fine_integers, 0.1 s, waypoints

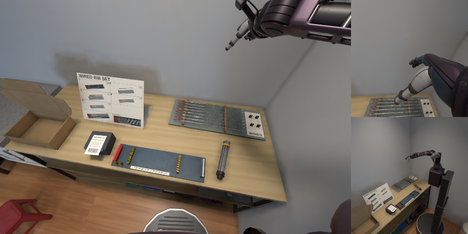R 629 -178 1315, 45 36 -82, 82 -54 21, 81, tips 13 -11 103, 20 89 104, 5 90 105, -8 34 56, -18 33 50. Base. Head 2 52. Camera 126 0 1530, 62 2 -79, 4 -100 0
62920,-17761,131489,-25166,-14659,-9122,8060,1264,-1057,10323,1985,8897,10429,528,8961,10529,-830,3385,5553,-1813,3314,5041,0,0,0,354,9068

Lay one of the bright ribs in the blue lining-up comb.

62956,-17770,128234,-25053,-14744,-9133,8060,1252,-1034,10329,1987,8897,10429,480,8961,10528,-830,3411,5566,-1798,3314,5037,-23,-13,-1,354,9068
